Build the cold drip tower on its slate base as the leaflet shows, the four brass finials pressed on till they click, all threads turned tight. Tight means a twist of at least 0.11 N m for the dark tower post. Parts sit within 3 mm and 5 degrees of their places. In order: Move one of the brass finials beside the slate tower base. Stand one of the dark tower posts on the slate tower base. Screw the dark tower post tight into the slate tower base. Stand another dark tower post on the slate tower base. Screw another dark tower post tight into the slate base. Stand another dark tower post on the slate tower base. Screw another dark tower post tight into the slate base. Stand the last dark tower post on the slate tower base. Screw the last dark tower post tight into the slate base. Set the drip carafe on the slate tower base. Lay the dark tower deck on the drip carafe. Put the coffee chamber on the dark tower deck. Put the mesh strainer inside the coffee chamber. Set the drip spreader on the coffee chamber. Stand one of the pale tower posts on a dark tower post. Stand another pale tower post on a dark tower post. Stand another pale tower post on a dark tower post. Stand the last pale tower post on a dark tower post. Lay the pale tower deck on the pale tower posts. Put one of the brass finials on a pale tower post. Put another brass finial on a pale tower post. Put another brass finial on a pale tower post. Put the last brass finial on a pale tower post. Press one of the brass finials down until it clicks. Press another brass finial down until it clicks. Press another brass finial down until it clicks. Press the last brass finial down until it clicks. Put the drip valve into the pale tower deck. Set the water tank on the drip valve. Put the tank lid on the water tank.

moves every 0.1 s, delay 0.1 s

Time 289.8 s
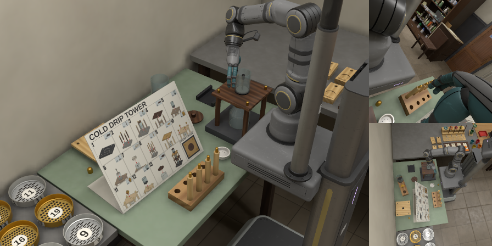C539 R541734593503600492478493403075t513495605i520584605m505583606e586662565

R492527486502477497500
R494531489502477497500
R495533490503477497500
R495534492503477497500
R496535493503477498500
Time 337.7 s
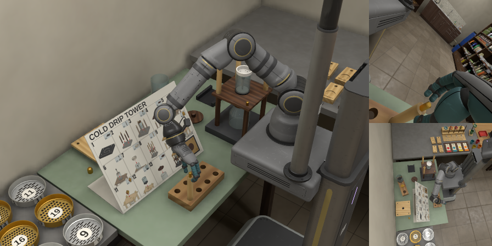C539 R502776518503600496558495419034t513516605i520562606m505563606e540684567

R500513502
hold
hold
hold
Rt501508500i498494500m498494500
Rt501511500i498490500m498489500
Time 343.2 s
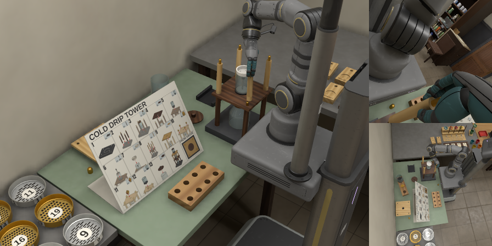C539 R557729597499600495484495401014t513526604i518552604m504553605e591663559

R500501501500500501500
R501502501501500503500
R501505501501500504500
R501507500
R500510500
R500512500
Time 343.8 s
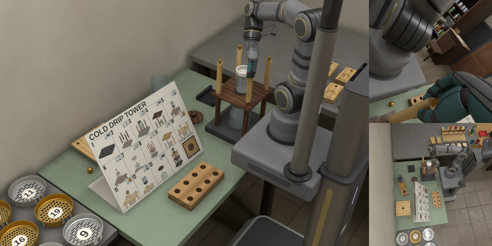C539 R557730597495600496484495401014t513526604i518552604m504553605e591663558

R500512501
R500510501
R500506501
hold
hold
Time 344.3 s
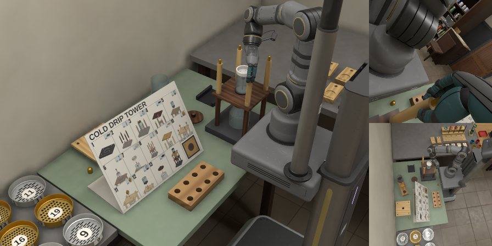C539 R557735597495600495484495401014t513526604i518552604m504553605e591663559

hold
Rt500500501i500500501m500499500
Rt500501500i500499500m500499500
Rt500499500i500501500m500501500
Rt500499499i500501499m500502500
Rt500498500i500503500m500503500
Rt500497500i500503500m500503500
Rt500495500i500505500m500505500
Rt500495500i501504500m501505500
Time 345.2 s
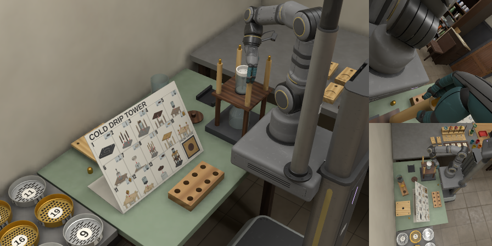C539 R557735597495600496484495401020t513523604i518555605m504556605e591663559

hold
Ri501502501
hold
hold
R500496501
R500492501
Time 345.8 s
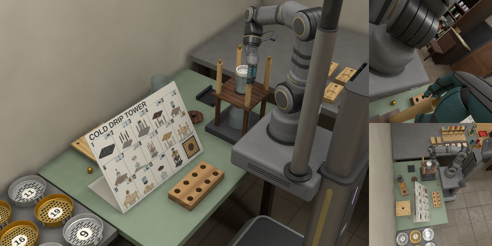C539 R557735597495600496484495401029t512519604i520560606m505561605e591663559

R500483501
R499473501m501500500
R497465499
R494464496
R487472489
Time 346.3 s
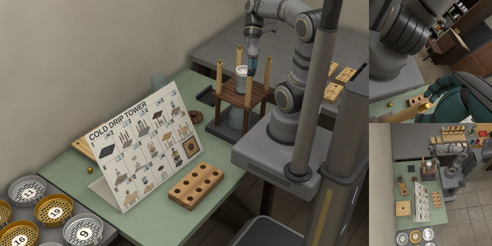C539 R557725597495600496484495401029t512518604i520560606m506561605e592663557

R477483481
R467491472
R460496466
R459498464
R460499465
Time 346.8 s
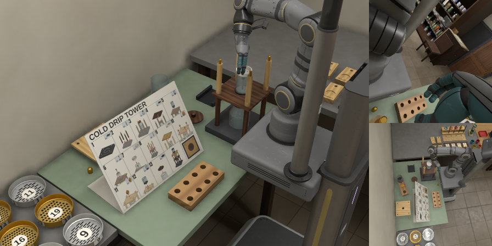C539 R545718586496600496485495401029t512518604i520560606m506561605e594663553

R467499471
R476499479
R486500488
hold
R498500500
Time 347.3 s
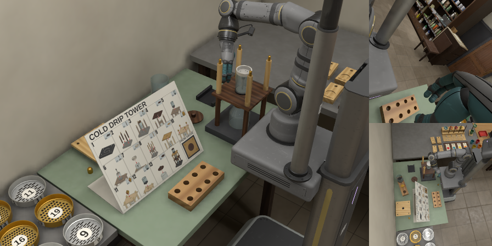C539 R533718575495600496485495401029t512518604i520560606m506561605e594663553

hold
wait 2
B500501500
B499507500
B497518500
B494532500
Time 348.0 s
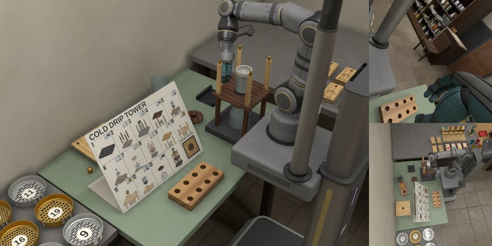C539 R532718574495600495484495401029t512518604i520560606m506561605e594663552

B491545500
B489556499
B488562499
B488566499
B488566500
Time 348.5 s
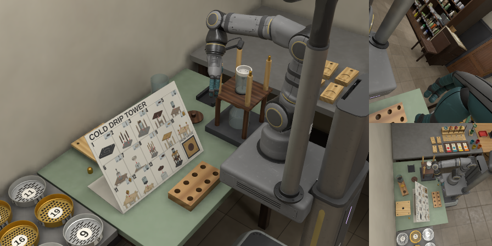C539 R520718551495600496484495401029t512518604i520560606m506561605e583663531

B488564500
B489558499
B491549499
B493538500
B496524500
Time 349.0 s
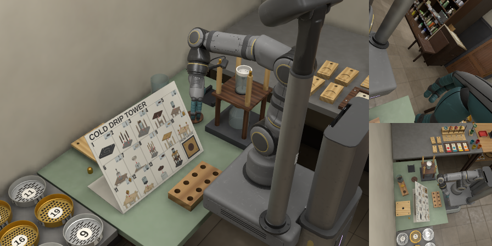C539 R507718524495600496484495401029t512518604i520560606m506561605e569663504

B499511500
B507502500
B519499500
B534499499
B547500499
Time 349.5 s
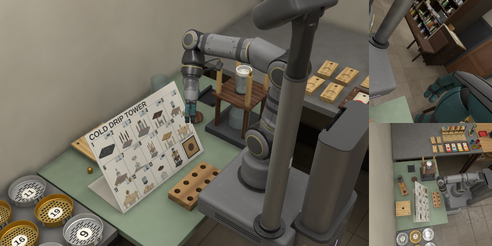C539 R502718523495600496484495401029t512518604i520560606m506561605e564663500

B557500500
B563500500
B566500500
B565500499
B561500500
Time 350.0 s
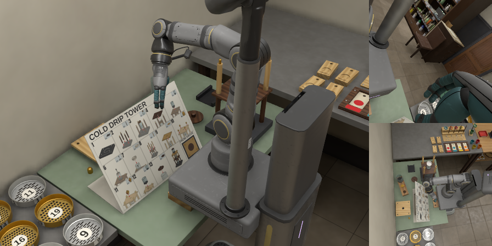C539 R478718542495600496484495401029t512518604i520560606m506561605e542663518

B553500500
B542500500
B529500499
R502499499500500501500 B514500500
hold
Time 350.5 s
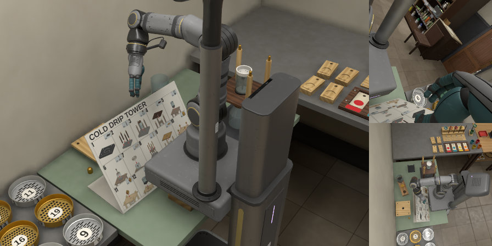C539 R460718556495600495484495401029t512518604i520560606m506561605e522663533

hold
hold
hold
R493500504500501500500t500498500i500502500m500502500
R486500508500502500500t500492500i500508500m500507500
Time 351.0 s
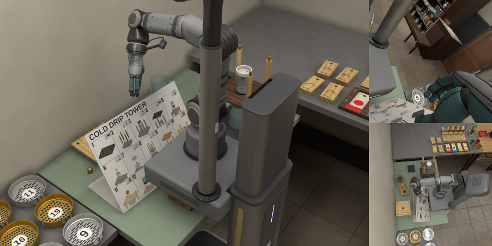C539 R460718556494600496484495401029t512518604i520560606m506561605e522663533

R472500515500504499500t500487500i500513500m500512500
R460500521500506499500t500483500i500516500m500516500
R449500526501507499500t500482500i500518500m500518500
R444501529501508500500t500485500i500512500m500515500
R442505530501509500500i500509499
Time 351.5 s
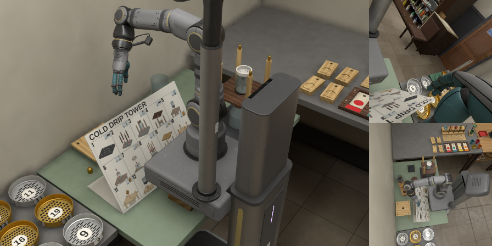C539 R445718563496600497477496403069t512499605i520581606m506580606e513662543

R443512530501510500500
R447524528501511499500
R453536525501511499500
R463548519501511499500
R473556514501510500500
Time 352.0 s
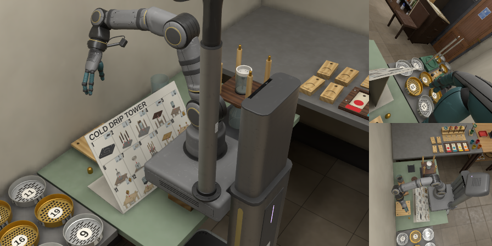C539 R422727575497600498462497407080t512492604i520587605m506586605e496668559

R482562510501510500500
R488565507501510500500
R491566506501509499500
R492565505501509499500
R492565505501509499500
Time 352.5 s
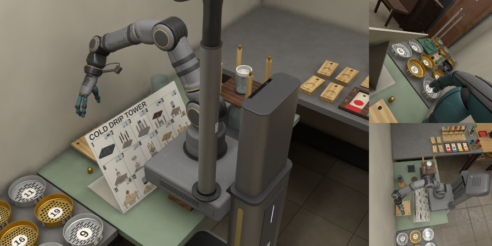C539 R414755579498600499449498414080t512492604i520587605m506586605e487674567

R492565504500509499500
R492565504501508499500
R492564505501508500500
R493561504501507500500
R494555504500506500500
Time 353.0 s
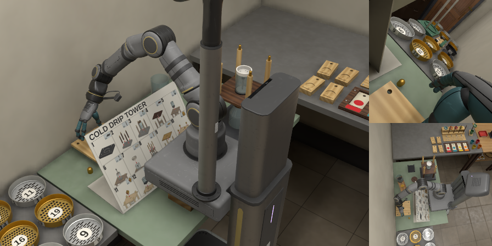C539 R410784581500600500438500421080t512492604i520587605m506586605e478685576

R497542502
R499528501
R500514500501501500500
hold
hold
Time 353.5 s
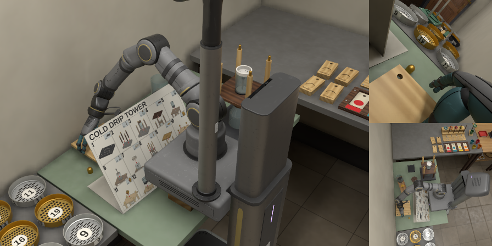C539 R409799581500600500435500424080t512492604i520587605m506586605e473696581

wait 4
R501499500
hold
hold
hold
R500504501
R501509501500499501500
R501513501
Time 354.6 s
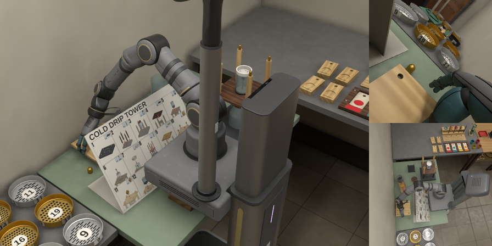C539 R409800581500600500435500424080t512492604i520587605m506586605e473696581

R501512500
R500509500
hold
hold
hold
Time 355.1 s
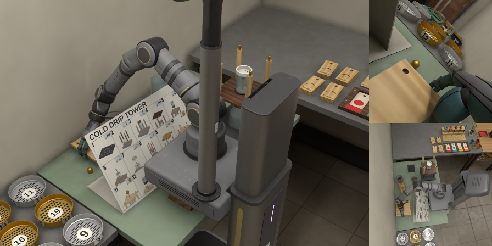C539 R409804581500600500436500424080t512492604i520587605m506586605e472699583

Rt500504500i500497500m500498500
Rt500509500i500492500m500492500
Rt500512500i500488500m500488500
Rt500503500i500497500m499500500
Rt500507501i500499501m499499500
Rt501519502i500494502m499494500
Rt501529500i499487502m500487500
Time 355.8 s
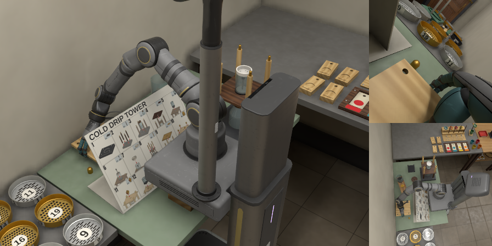C539 R409804581500600500435500424070t512499604i520581605m505582605e472699583

Rt501526499i499486501m500487499
R501498501t501526498i499484501m500486499
R501493501
R500485501
R500470500e505480489
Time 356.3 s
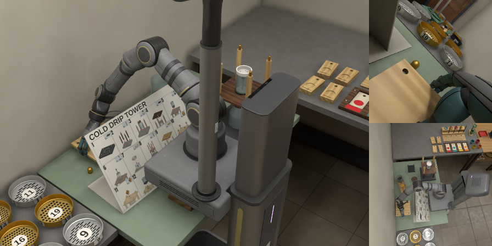C539 R409803581500600500435500424066t512502605i520580606m505581605e473699582

R500456500
R500442500
R500436500
R500432501
R500432501
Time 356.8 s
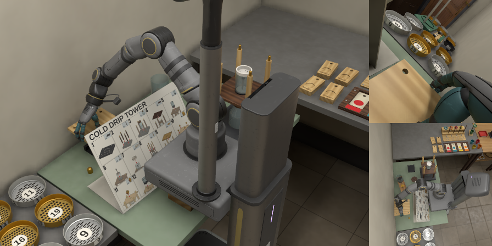C539 R409781581499600500435500424066t512502605i520580606m505581605e477687576

R500432501
R500432500
R500433500
R500433501
R501433501
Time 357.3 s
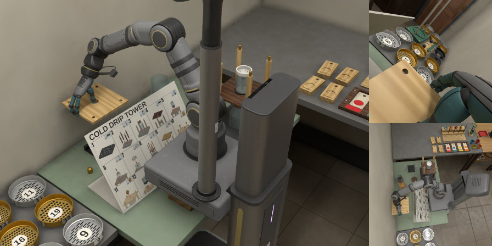C539 R409752581499600500435500424066t512502605i520580606m505581605e486675568

R503433502499501500500
R511435504499504500500
R520439508499507499500
R534449512500511499500
R546461516500515499500
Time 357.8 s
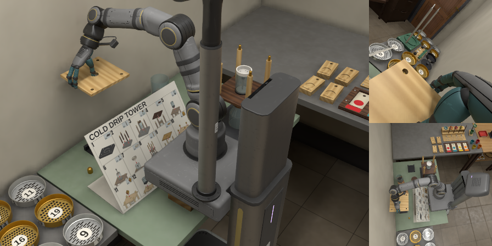C539 R414723583500600500431499427066t512502605i520580606m505581605e493670562

R557477519500518500500
R561488521500520500500
R563495522500520500500
R563498522500521499500
R564500522500521499500
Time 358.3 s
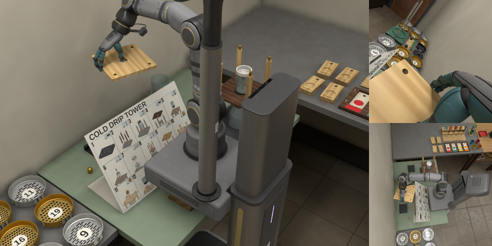C539 R439715591499600500414499449066t512502605i520580606m505581605e509663550

R564500522500521499500
R564500522500521499500
R563500522500520499500
R563500522500520499500
R563500522500520499500
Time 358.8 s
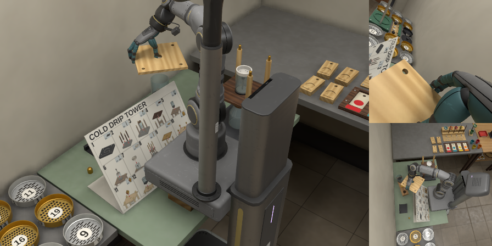C539 R467715601499600500402499479066t512502605i520580606m505581605e519663538

R564500522500521499500
R563500522499521498500
R563499522500521498500
R563499522500521499500
R563500522500521499500
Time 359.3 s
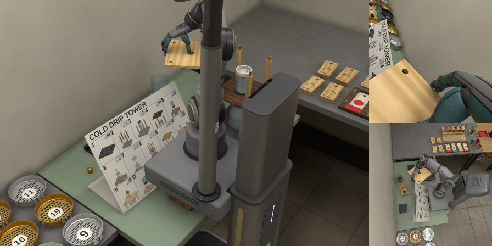C539 R495715610499600500401499511066t512502605i520580606m505581605e522663533

R563500522500521499500
R563500523500520498500
R563500522500520499500
R561501522500520499500
R558503521500520499500
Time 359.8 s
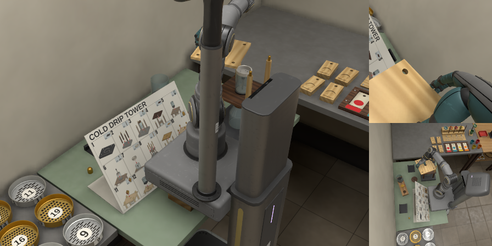C539 R523715619499600500409499541066t512502605i520580606m505581605e521663538

R553507519500518498500
R546512516500515499500
R532515512500511499500
R518515507
R506510503
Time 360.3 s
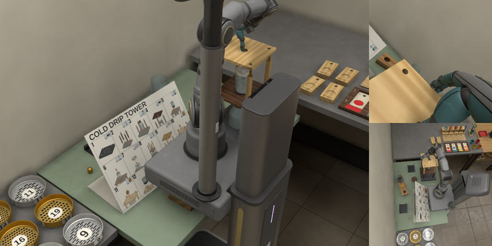C539 R544720626499600500421499562066t512502605i520580606m505581605e520663550

hold
hold
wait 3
R498499501
hold
R498500501
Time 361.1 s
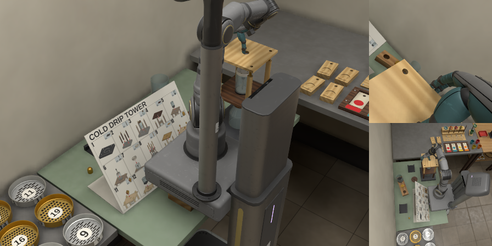C539 R544722627500600500422500562066t512502605i520580606m505581605e520663551

Rt502526498
hold
hold
R499503500498501499500
R499506500497501499500
R499510500
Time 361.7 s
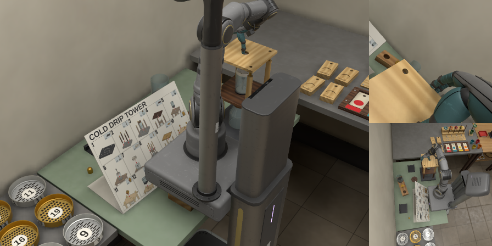C539 R544722627500600499422501563066t513502605i520580606m505581605e520663551

R500511501
R500512501
R500512500
R499511500
R499509500
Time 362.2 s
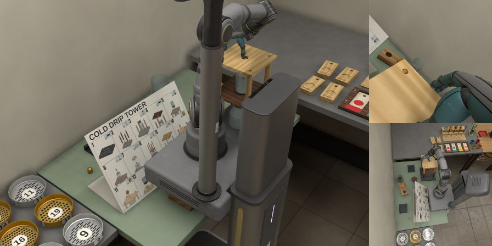C539 R544728627500600498422502563066t513502605i520580606m505581605e520663553

hold
hold
hold
R499501501500500500500t501513500i499493501m500493500
Rt500499500i500499500m500499500
Ri500501500m500501500
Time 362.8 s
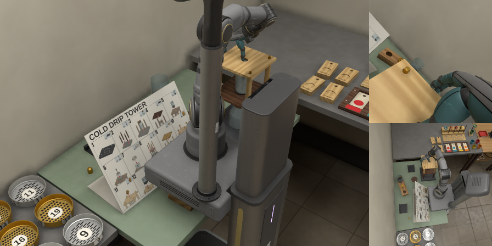C539 R544729627500600498422501563067t513501605i520580606m505581605e520664553

Rt500499500i500502500m500502500
Rt500499500i500503500m500503500
Rt500498500i500503500m500503500
Rt500495500i500504500m500504500
Rt500495500i500502500
hold
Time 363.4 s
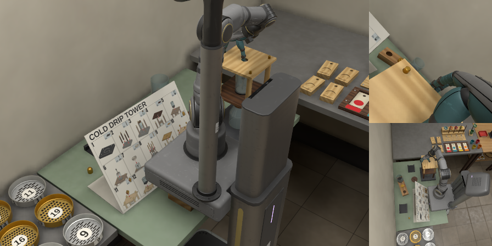C539 R544730627500600498422501563078t513495605i520586605m505585605e520664554

hold
Rt500499500
R500499500
R500496500
R500492501
R499488501
R499487501
R499489500
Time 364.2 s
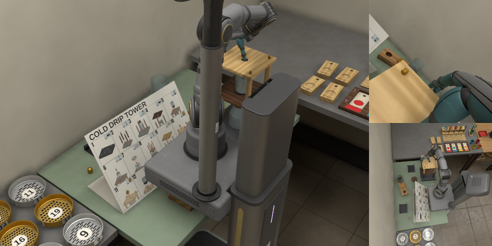C539 R544727627500600498422501563080t513492604i520586605m505586605e520663553

hold
hold
hold
R498494501500499500500t500502500i500498500m500497500
R495487499500497500500t500508500i500493500m500492500
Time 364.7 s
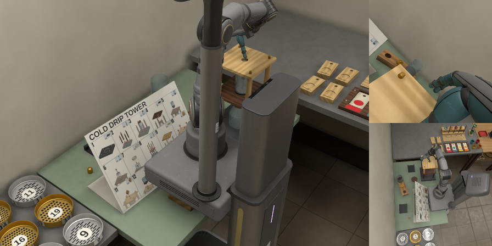C539 R544725626500600498422501563080t513492604i520586605m505586605e520663552

R484480493500492500500t500511500i500489500m500488500
R471478486500488500500t500511500i500489500m500488500
R457481479500484500500t500509499i500489500m500488500
R448487475500482500500t500511500i500489500m500488500
R443494472500480501500t500512500i500489500m500489500
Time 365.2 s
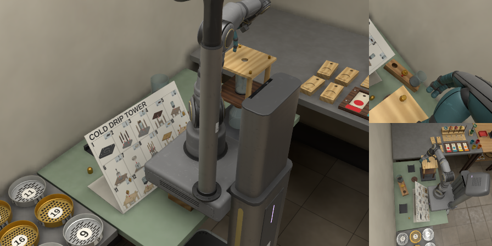C539 R534717621501600498413501550052t513506605i520571606m505571605e520663545

R441498471499480501500i500496500m500495500
R441500471499481501500t500503500i500496500m500497500
R441500471499481500500i500499500
R441500471500481501500t500505499i500494499m500496499
R441499471500481501500t500501500i500499500m500499500
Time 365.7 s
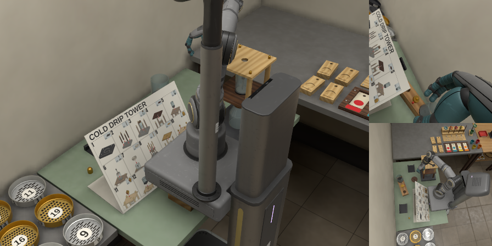C539 R508716608501600498403502522035t513515605i520563606m505562605e523664530

R441500471500481501500t500507499i500496499m500496499
R441500471500481501500t500499500i500501500m500501500
R441500471500481501500t500499500i500501500
R441500472499481501500
R441499472499481501500
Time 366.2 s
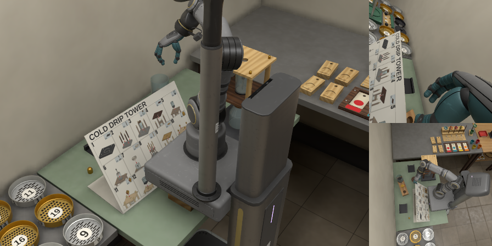C539 R482716595501600499400501494031t513518604i520561605m505561605e526666524

R441500472499480501500
R441500471500481501500e492495514
R441501472500481501500e488494517
R441505472500480501500
R442510473500479501500
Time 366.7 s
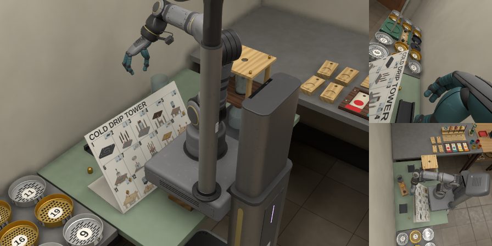C539 R457716581502600500406501465032t513517604i520561605m505561605e524664529

R445520474500479501500
R449530476500479501500
R456541479499478501500
R462549483499479501500
R470556487500480501500
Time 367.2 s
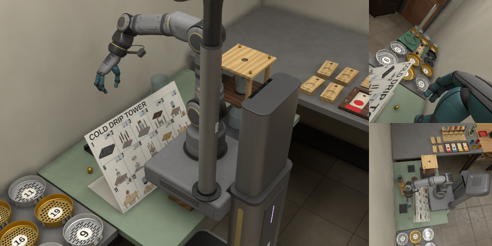C539 R434728570502600500423501436032t513517604i520561605m505561605e514662542

R475559489500481501500
R479561490500481501500
R479561491500482501500
R479561490500482501500
R479560490500482501500
